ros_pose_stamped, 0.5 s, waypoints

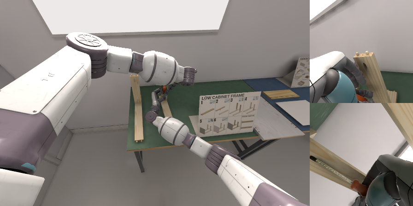R 803 -61 987, 58 -76 28, 71 65 27, 0, tips 22 46 152, 24 71 153, 9 56 79. L 792 -65 1036, 31 4 -95, -62 -75 -23, 41, tips 21 -28 153, 34 -87 155, 9 -92 154. Base. Head 2 46. Camera 125 2 1538, 69 3 -72, 4 -100 0
right_pose: {position: {x: 0.8031, y: -0.0609, z: 0.9874}, orientation: {x: 0.337, y: 0.495, z: -0.250, w: 0.761}}
right_gripper: {position: 0.0000}
right_thumb: {thumb_x: 0.0219, thumb_y: 0.0463, thumb_z: 0.1517}
right_index: {index_x: 0.0245, index_y: 0.0707, index_z: 0.1533}
right_middle: {middle_x: 0.0088, middle_y: 0.0556, middle_z: 0.0791}
left_pose: {position: {x: 0.7918, y: -0.0651, z: 1.0359}, orientation: {x: -0.925, y: 0.346, z: -0.140, w: 0.075}}
left_gripper: {position: 0.0408}
left_thumb: {thumb_x: 0.0214, thumb_y: -0.0284, thumb_z: 0.1530}
left_index: {index_x: 0.0337, index_y: -0.0873, index_z: 0.1546}
left_middle: {middle_x: 0.0091, middle_y: -0.0919, middle_z: 0.1542}
base: {forward: 0.0000, left: 0.0000, turn_left: 0.000}
head: {pan: 0.036, tilt: 0.802}

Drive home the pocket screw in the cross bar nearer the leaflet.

right_pose: {position: {x: 0.8025, y: -0.0601, z: 0.9867}, orientation: {x: 0.338, y: 0.496, z: -0.254, w: 0.759}}
right_gripper: {position: 0.0067}
right_thumb: {thumb_x: 0.0210, thumb_y: 0.0389, thumb_z: 0.1534}
right_index: {index_x: 0.0235, index_y: 0.0773, index_z: 0.1552}
right_middle: {middle_x: 0.0088, middle_y: 0.0547, middle_z: 0.0925}
left_pose: {position: {x: 0.7916, y: -0.0648, z: 1.0345}, orientation: {x: -0.965, y: -0.210, z: -0.159, w: -0.004}}
left_gripper: {position: 0.0382}
left_thumb: {thumb_x: 0.0212, thumb_y: -0.0283, thumb_z: 0.1529}
left_index: {index_x: 0.0338, index_y: -0.0875, index_z: 0.1546}
left_middle: {middle_x: 0.0090, middle_y: -0.0875, middle_z: 0.1542}
base: {forward: 0.0000, left: 0.0002, turn_left: 0.000}
